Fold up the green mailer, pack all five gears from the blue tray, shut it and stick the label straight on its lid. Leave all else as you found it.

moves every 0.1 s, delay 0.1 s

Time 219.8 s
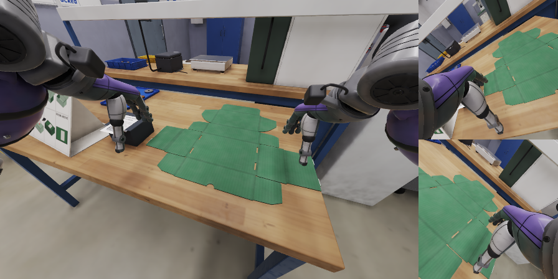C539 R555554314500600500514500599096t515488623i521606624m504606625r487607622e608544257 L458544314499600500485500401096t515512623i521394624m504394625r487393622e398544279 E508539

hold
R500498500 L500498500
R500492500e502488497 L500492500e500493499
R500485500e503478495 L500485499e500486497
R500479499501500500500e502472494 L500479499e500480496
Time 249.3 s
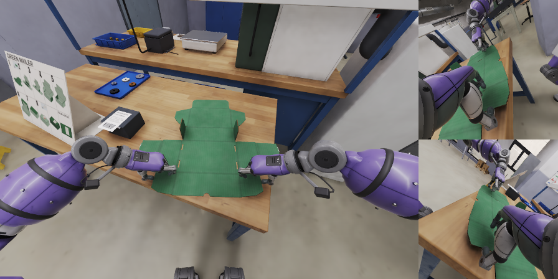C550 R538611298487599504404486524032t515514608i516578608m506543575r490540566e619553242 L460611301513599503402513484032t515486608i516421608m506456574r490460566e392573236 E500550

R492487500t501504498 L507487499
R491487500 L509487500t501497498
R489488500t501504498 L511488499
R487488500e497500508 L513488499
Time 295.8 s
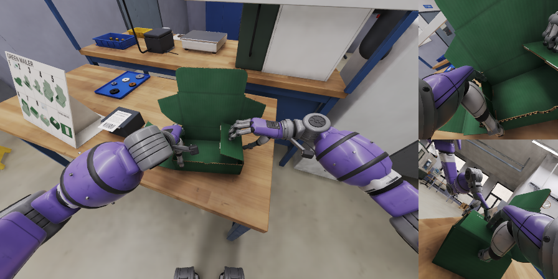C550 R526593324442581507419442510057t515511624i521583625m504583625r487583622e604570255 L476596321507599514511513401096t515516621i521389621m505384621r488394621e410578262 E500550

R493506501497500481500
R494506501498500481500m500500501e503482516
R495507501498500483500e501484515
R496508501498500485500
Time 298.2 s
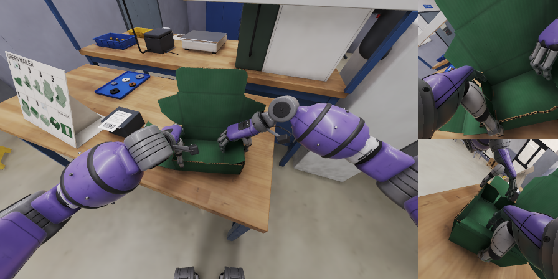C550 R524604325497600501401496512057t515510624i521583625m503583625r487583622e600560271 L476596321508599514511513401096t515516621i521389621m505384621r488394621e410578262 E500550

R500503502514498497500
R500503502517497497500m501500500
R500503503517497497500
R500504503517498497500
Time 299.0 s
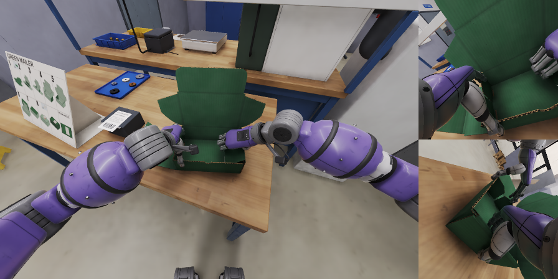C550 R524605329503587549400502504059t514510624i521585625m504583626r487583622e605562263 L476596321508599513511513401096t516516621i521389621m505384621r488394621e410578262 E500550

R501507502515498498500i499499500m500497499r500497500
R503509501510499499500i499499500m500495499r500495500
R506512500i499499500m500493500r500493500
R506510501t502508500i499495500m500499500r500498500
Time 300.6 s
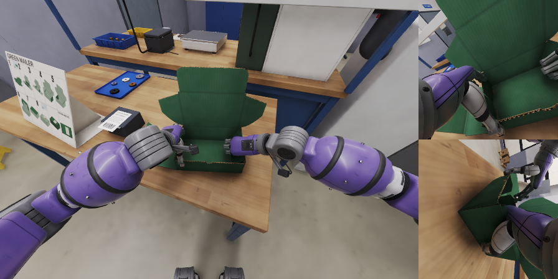C550 R529610329505581559400504503030t515529623i521576625m504572625r488569621e608562257 L477596321508599513510512401096t516516621i521389621m506384621r488394621e410578262 E500550

R503509500t502515496i500486497m500493498e502498499
R504512500t503516495i499486497m500493498r500498500
R505515500t503518494i499487497m500493498
R505517500t503518494i499486497 Lt499501500r500494497
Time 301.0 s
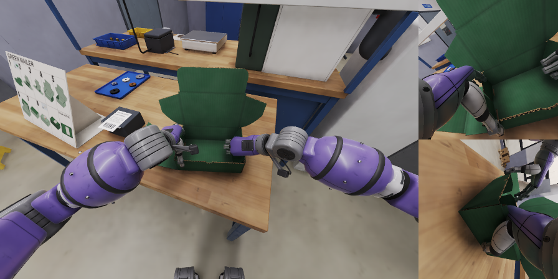C550 R529610329505581558400504504024t513530622i521571625m504568624r488567621e609562258 L477596321508599513511512401096t516515621i521389621m506384621r488394621e410578262 E500550

R505519500t504519494i500487497m500494498r500499500
R501501501500500500500t505520494i500488497 L501501502500500500500
Rt505521493i500489497m500495499
Rt505522492i500486496m500493498r500497500 Lt500499500r500506503
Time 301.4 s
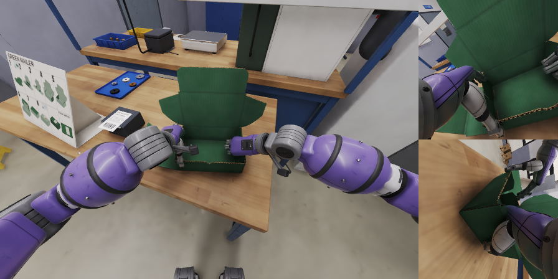C550 R530610329508583556400506506018t513534622i521567624m504565624r488566621e608562258 L477596321508599514510513401096t514517621i521389621m504386621r488388618e410578261 E500550

R499501500t504523492i499485496m500492498
R499501500502498502500t505524491i499485496r500497500
Rt505526490i499485496m501492498r500498500 L500501501
Rt505526489
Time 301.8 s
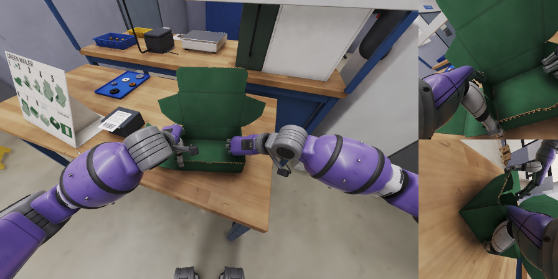C550 R530610329507582557400505505015t513534623i521564625m504563624r488562621e608562258 L477596321508599514510513401096t515517620i521389621m504386621r488394621e410578262 E500550

R501507501501498502500t503520493i499490497m500495499
R504515502502496502500t503516495i499493498m500497499
R505519502502495502500t502513496i500496498m500498499
Rt503511497i500496499m500499499
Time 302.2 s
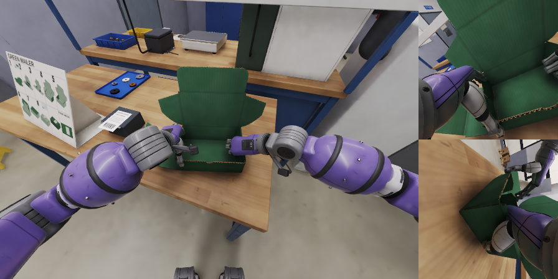C550 R530610330505582558400504503015t513533623i521564624m504562624r488562621e609561258 L477595321508599515510514401096t515516620i521389621m505385621r488394621e410578262 E500550

R500501502500501500500t503511497 L501502502500500500500t500501500r500494497
hold
Rt503511497i500494498m500497499r500498500 Lt500498501r500501501
hold
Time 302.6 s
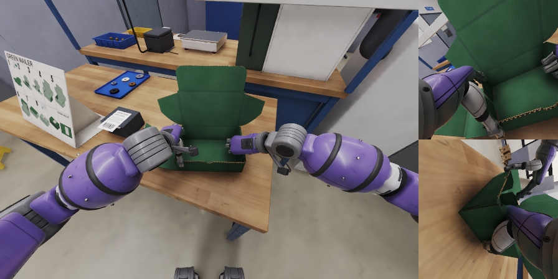C550 R530610330507582557400505505015t513533623i521564624m504563624r488561621e608562258 L477596321508599515510514402096t514518620i521389621m504386622r488391620e410578261 E500550

L500500501499500500500
R501504499501498501500t502510497i499496499m500498500
R504511499502497502500t502509498i499497500
R505516499502496502500t502508498
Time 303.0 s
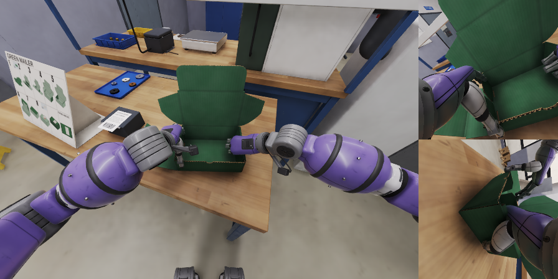C550 R530610330505582558400504503014t514533623i521563624m504562624r488560621e609561258 L477595321508599515510514402096t515517620i521389621m504386621r488393622e410578262 E500550

R506516499
Ri500498499
Rt503508498
hold
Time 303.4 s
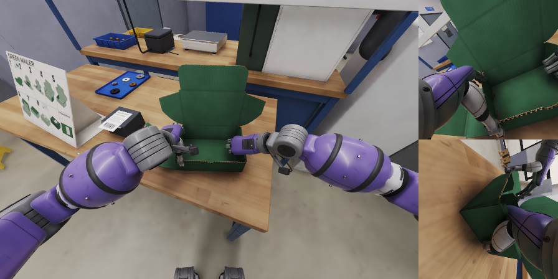C550 R530611330505582556400504503014t513533623i520563624m504561624r488560621e609561259 L477595321508599515510514402096t515517621i521389621m504386621r488393622e410578262 E500550

Ri500499500
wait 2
R502516500
R500516500r500499500
R500516499
R501501502500500500500 L501500502500500500500
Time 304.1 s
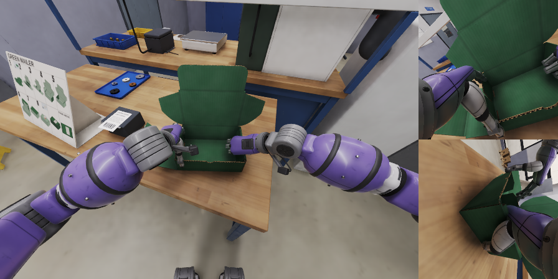C550 R529611330505582556400504502015t513531624i520562624m504561624r488559621e608562259 L477595321508599515510514402096t514517621i521389621m504386621r488393622e410578262 E500550

R502501502
Ri500498499m500499500
Rt502508498
Rm500498500 L500501500
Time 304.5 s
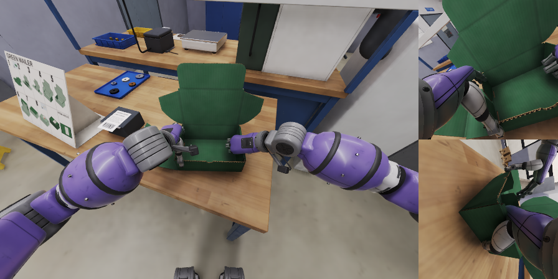C550 R530610330506583556400505503014t514533623i520562624m504561624r488559621e608561259 L477595321508598516510515402096t514517621i521389621m504387622r488393622e410578262 E500550

R501500499t501504499i500499500m500499500
R501497499t500501500i500500501m500501500
R501495499t500499500i500501500r500501500
Rt500499500i500501500m500502500r500502500
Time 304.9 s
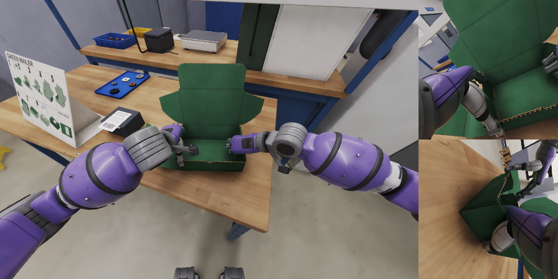C550 R530610330506583556400505503016t514531624i520563625m504562625r488560621e608561258 L477595321508598516510515402096t515517621i521389621m504387622r488393622e410578261 E500550

hold
Lt500501499r500494497
Rt499502499
Ri500499499
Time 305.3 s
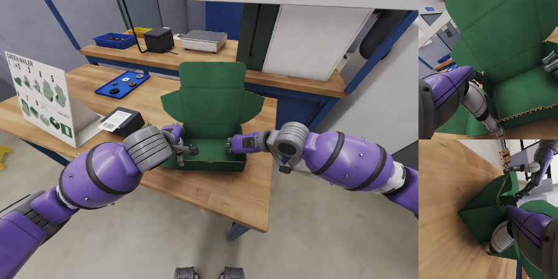C550 R530609330505582556400505503020t515529624i521565625m504563625r488561621e609561258 L477595321508599515510515402096t515517620i521389621m504388622r488389620e410578261 E500550

Rt499503499 Lr500499499
hold
Rt499504499
R500499500i500498500 Lm499501501
hold
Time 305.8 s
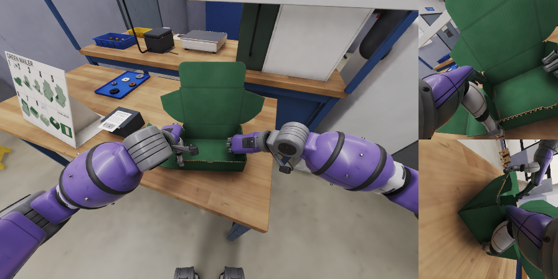C550 R530609330505582556400505503020t514529624i521565624m504563625r488561621e609561258 L477595321508599515510515402096t515517620i521389621m504388622r488388619e410578261 E500550

Rt499504499
Ri500497499
Rt499505498
Rt500501500i500501500m500498500r500498500
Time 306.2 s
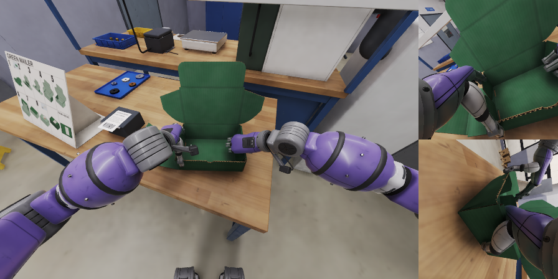C550 R530609330505582556400505503019t514530623i521564624m504563625r488561621e609560258 L477595321508598516510515402096t515517620i521389621m503388623r488388619e410578261 E500550

Rt501499501i500503501m500496501r500495500 Lm501502500
R500499500m500496500
Rt501510498i500496500m500498499r500501500
Rt502524492i500489497m500497497r500503500
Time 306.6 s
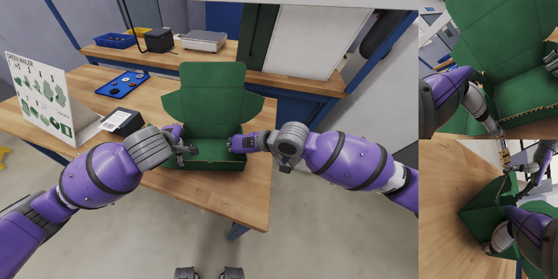C550 R530609330505582556400505503017t515531624i521564625m504562626r487559622e609560258 L477595321508599515510515402096t515517620i521389621m504389622r488388619e410578261 E500550

Rt504533486i500484494m501493496
Rt503527488m501492496r500498499
R499500500t502526489i499488496m500491497r500495498 Lm500499500
hold
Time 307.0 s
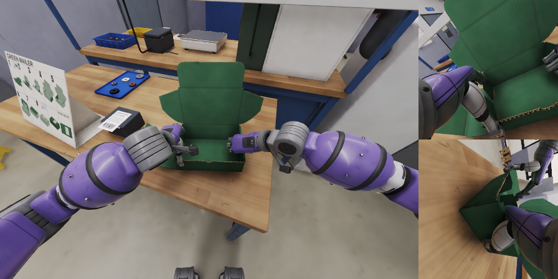C550 R530609330507583556400506504006t515537623i521558623m504558624r487558621e608561258 L477595321508598516510515402096t515517620i521389621m504390622r488388619e410578261 E500550

Rt502525489i499489497
Rt503527488i500489496m501492497 Lm500497500
Ri500489496m501491497
Rr501498500
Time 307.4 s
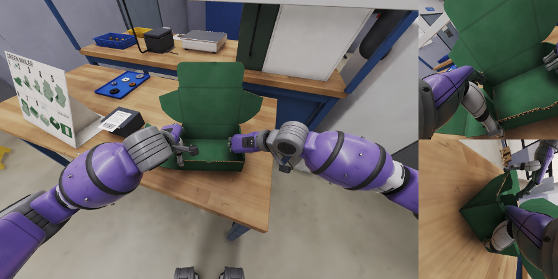C550 R530609330507583556400506504004t515538623i521557623m504557624r487557620e608561259 L477595321508598516510515402096t515517620i521389621m504389623r488388619e410578261 E500550

Lm500497500
R500501499t502523490i500492497m500493497
R501507499t501520492i500494498m500494497
R501511499t501518493i499495498m500495497
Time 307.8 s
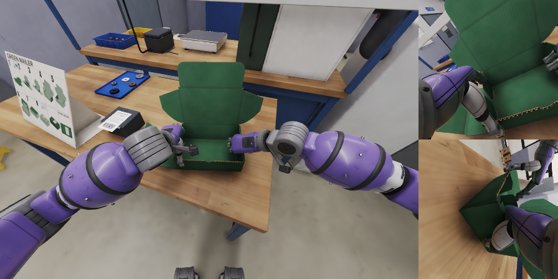C550 R530610330506582556400505503004t515537623i521557624m504556624r488556621e608561259 L477595321508598516510515402096t515517620i521389621m504387623r488388619e410578262 E500550

R502512499t501516494i499496499m501496498
R502514499t501515494i500497499
Rt502515495i500496499m500497499
Rt503514495i500497499 Lm500501500
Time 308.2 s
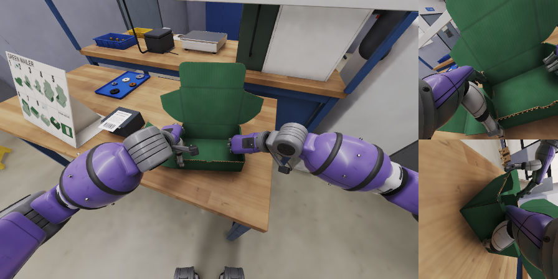C550 R530610330506583556400505504005t514536623i521556624m504556624r488556621e608561259 L477595321508598516510515402096t515517620i521389621m504387622r488388619e410578262 E500550

Rm500498499
hold
Rt503513496
Ri500498499 Lm500502500
Rt503520492i500494497m500496498
Rt505528487i500489495m500494497r500498499
hold
Rt505528487m501493497
hold
Lm500502501
Rm500493497
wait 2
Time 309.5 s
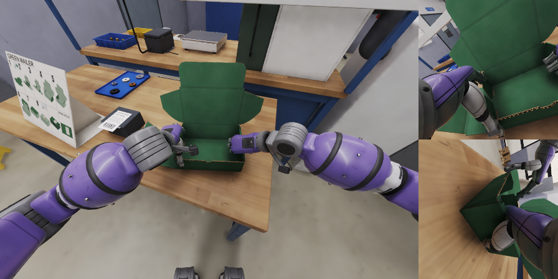C550 R530610330506583556400505504004t514537623i521556623m504556624r488556621e608561259 L477595321508598516510515402096t515517620i521389621m504389622r488388619e410578262 E500550

Rt504525489i499491497m500494498r500499500
Rt503520492i499494498m500496498
Rt503516495i499496499m500497499r499500500 Lm499501501
Rt502513496i499498499m500498499
Rt502512496i500499499
Rt502511497i500499500m500499500
R503513500t502509497i500499500
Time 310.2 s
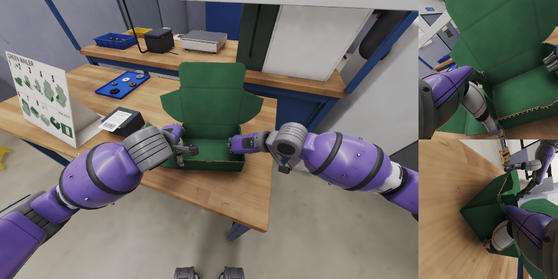C550 R530610330506583555400505504006t514536623i521557624m504556625r487556621e608561259 L477595321508598516510515402096t515517620i521389621m503389623r488388619e410578262 E500550

Rt502509498i500500501r501500501 Lm501500500
Rt502508498
R503513500
Rr500499500
R503513500t502506499i500501500m500499500 Lm500500499
R502514500t502505499i500502500m500500499
Rt502504499m500501500
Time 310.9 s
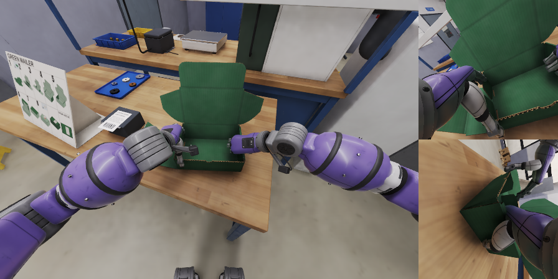C550 R530610330506583555400505503007t514535624i521558625m504556625r488556622e608561259 L477595321508598516510515402096t515517620i521389621m504389622r488388619e410578262 E500550

Rt502504499i500502500
Rt502504499
Rt502504499
Rt502504499 Lm500500501
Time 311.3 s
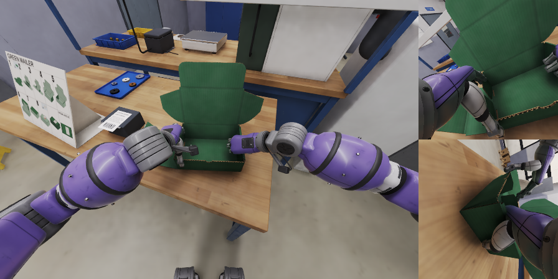C550 R530610330505583555400504503010t514533624i521560625m504557625r488556622e608561259 L477595321508599515510515402096t515517620i521389621m504389622r488388619e410578262 E500550

hold
Rt502504499i500501500
hold
Lm500499500
Rt502509498i500497500m500498500
Rt503519493i500491497m500495498r500498499
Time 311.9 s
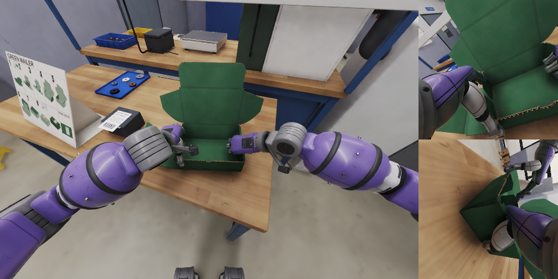C550 R530611330505583555400504503009t514534624i521559625m504557625r488555622e608561259 L477595321508598515510515402096t515517620i521389621m504389623r488388619e410578262 E500550

Rt505529488i499486495m500492497r500496498
Rt505531486i499488495
R503513500t505531486i499489496m501493497
hold
Lm501499499
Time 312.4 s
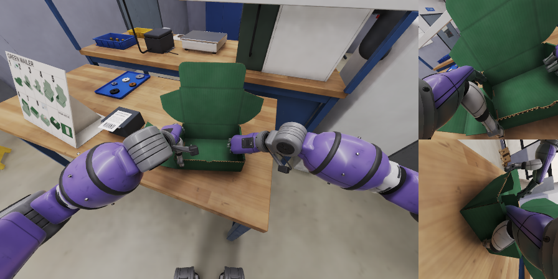C550 R530611330506584555400505503004t514536624i520555623m505554624r487554621e608561259 L477595321508598516510515402096t515517620i521389621m504389623r488388619e410578262 E500550

Ri500489495
hold
Lm500499500
hold
Rt504526489i500492497m500495498
R503514500t503521492i500495498m500496498r501499500
Rt503517494i500497499m500497499
Rt503515495i500499499m500498499
Rt502513496m500499499r500499500 Lm499499500
Rt502512497i500499500
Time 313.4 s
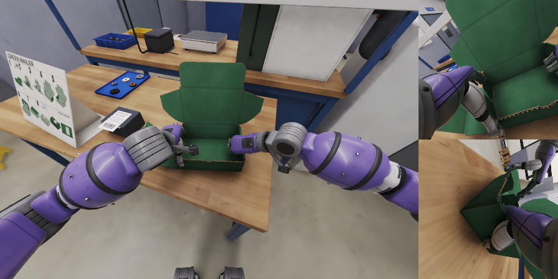C550 R530611330506583555400505503005t514535624i521555623m504555625r488554621e608561259 L477595321508598516510515402096t515517620i521389621m504388622r488388619e410578262 E500550

Rt502511497i500500501
Rt502510497m500499500
hold
Ri500500499 Lm500499501
Rt502509497
Rt502507498i500501500 Lm501499500
Rt502506499i500502501m499500500
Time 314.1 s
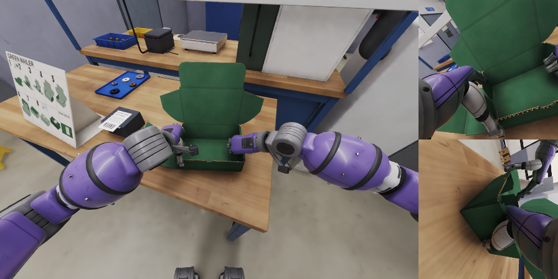C550 R530611330506583555400505503006t514534624i521556624m504555625r488554621e608561259 L477595321508598516510515402096t515517620i521389621m503388623r488388619e410578262 E500550

Ri500502501
Rt501505499m500501500
Ri500501500
Rt501505499i500501500r499500500
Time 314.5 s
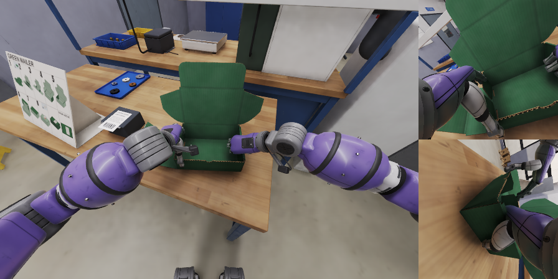C550 R530611330505584555400504503008t514534625i521558625m504556625r488554621e608561259 L477595321508598516510515402096t515517620i521389621m504388622r488388619e410578262 E500550

Rt502504499i500501500
hold
hold
R504517500t501506498m500499500r501499500
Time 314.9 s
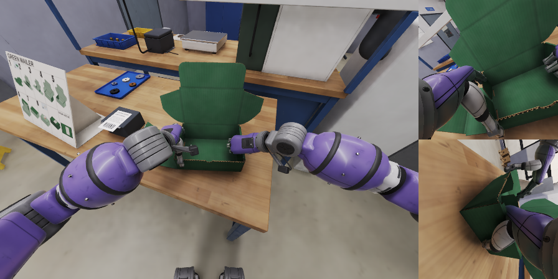C550 R530611330505584555400504503010t514533625i521559625m504556625r487555622e608561259 L477595321508598515510515402096t515517620i521389621m504388622r488388619e410578262 E500550

R505519500t502508498i500498500
R505519500t502509498
R505519500
hold
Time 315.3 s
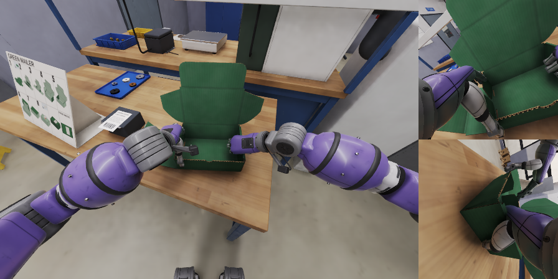C550 R530611330506584554400505503008t513534624i521557625m504556625r488554622e608561260 L477595321508598516510515402096t515517620i521389621m504388622r488388619e410578262 E500550

hold
R505520500t502507498
Rt502504499i500502500m500502500r500503500
R505521500t502500500i500504501m500505501r500504500 Lm499500500
R501501502500500500500t502502500i500501501m500502501r500504500 L501501502m499501500
Ri500500501 L501501502500500500500
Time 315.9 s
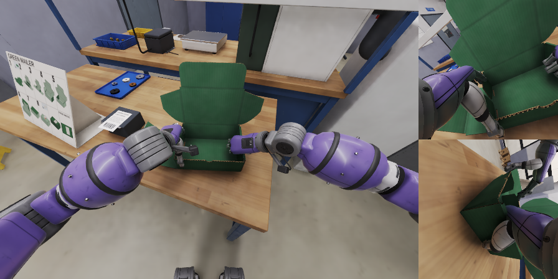C550 R530611330506585553400505503012t514532625i521559625m504559625r488557622e608561260 L477595321508598516510515402096t515517620i521389621m504388622r488388619e410579262 E500550

hold
Rt501504499i500498500m500499499 Lm501500500
hold
Rt501499499i500503499m500504499r500505500 L501501503500499500500t500505498i500495497m500495497r500495497
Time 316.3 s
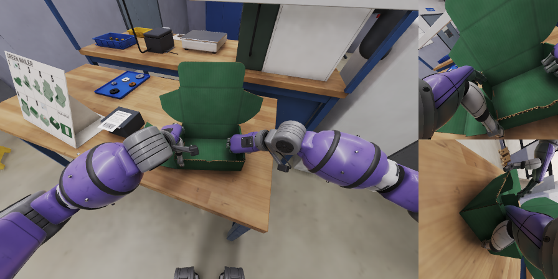C550 R530611330506584553400505504011t515533625i521560626m504559626r488559622e607561260 L477595321508598516510515402096t515517620i521389621m504389622r488388619e410578262 E500550

Rt500497499i500506499m500507499r500506500 L505502508501497501500t505511494i500490493m500490493r500492495
Rt500496499i500506499m500505500 L506503510502497501500t501510494m500491494r500492494
L504502506t501506496r500494496
Ri500501500 L501502502500499500500t497498501i500502501m500501502r500500501
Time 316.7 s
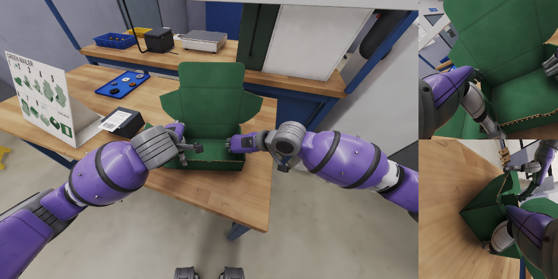C550 R529611330506584554400504503020t515530624i521566625m504565625r488565622e607561259 L478596324506598518513517402096t517528614i521380615m504379616r487380613e413579263 E500550

Rt500499501 L500503500498499500500t498496502i500503502m500503502r500502502
L500503500496500499500t498500500i500505504m500505503r500505503
Ri500499500 L499502501496500499500i500505504m500506504r500506504
Ri500498500 Lt500501499i500505503
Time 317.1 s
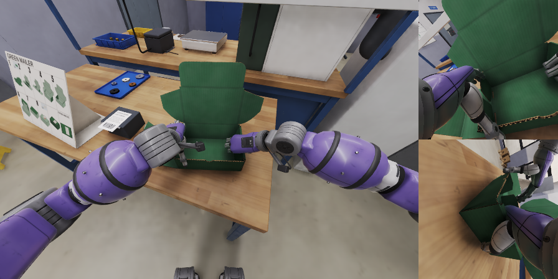C550 R530611330505584554400504503023t515528625i521567625m504565625r488565622e607561259 L478596324507599515514513402096t515527615i521384619m504381618r488383616e414579264 E500550

Lt500499500m500501500
Ri500498500 Lt500494503i500504502m500503500
Ri500498500 Lt500491505i500505502m500504501
Ri500498500 Lt500491504i500505502m500505502r500504502
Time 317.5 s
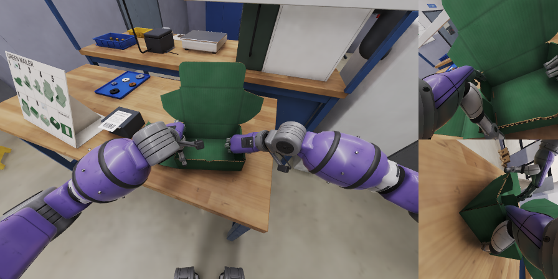C550 R530611330505584554400504503022t515528625i521566626m504565625r488565622e608561259 L478596324507599515514513402096t514524616i521390622m504381618r488386618e414579264 E500550

Ri500498500 Lt501492503i500504501
Lt501491503i500504501m500507503r500505502
Lt501492503i500503501
Ri500498499 Lm500507503r500502501
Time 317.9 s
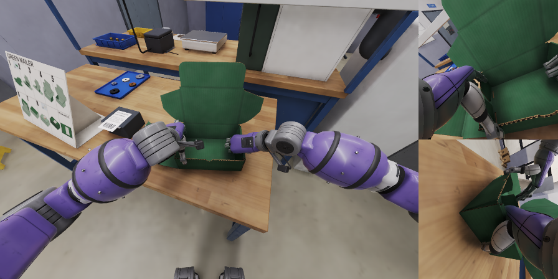C550 R530611330505584554400504503021t515528625i521565626m504565625r488565622e607561259 L478596324507599515514514402096t515517619i521395623m504381618r488391620e414579264 E500550

Li500501501m500507503
Lt500494502i500503502m500510505r500502501
Lt500495502i500504502m500510505r500505501
Lt500498501i500502501
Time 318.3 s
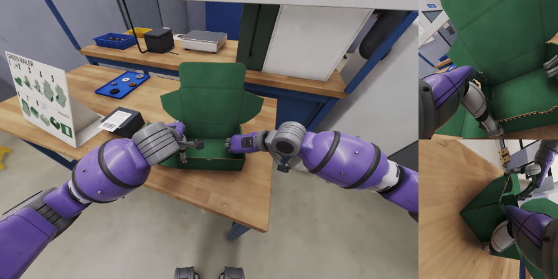C550 R530611331505584554400504503021t515528625i521564625m504565625r488565622e607561260 L478596324507599515514514402096t515514621i521398625m504385620r488394621e414579264 E500550

Lt500501500i500499500m500506503
R501502500501499500500 Lt500502499i500497499
R502499501504498501500
R503496501506497501500i500499500 Lt500501500m500503502
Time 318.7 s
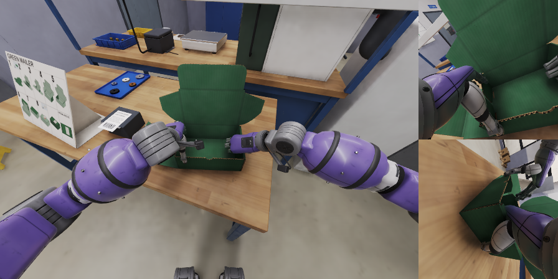C550 R529610331505584554400504503021t515528625i521564625m504565625r488565622e608561259 L478595324507599515514514402096t515516620i521396625m504387622r488397622e414579264 E500550

Lt500501500i500499500
R502500501502499500500
hold
hold
